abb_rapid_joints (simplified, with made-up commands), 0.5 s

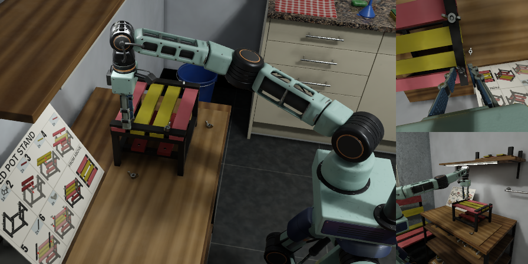R joints 29 78 98 44 92 -105 -169, 687 -81 217, 0 -1 -100, -10 100 -1, 36. Torso joints 378. Base. Camera 344 955 1064, 9 -77 -64, -99 -16 5
MoveAbsJ [29.1,78.3,98.3,44.5,92.0,-104.5,-169.1], v10, fine, tool0;
g_MoveTo 36.0;
Set_torso [377.7];
Set_base [0.0,0.0,0.0];

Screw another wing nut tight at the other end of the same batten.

MoveAbsJ [29.1,78.3,98.3,44.4,92.0,-104.6,-169.2], v10, fine, tool0;
g_MoveTo 8.0;
Set_base [0.1,0.1,0.0];
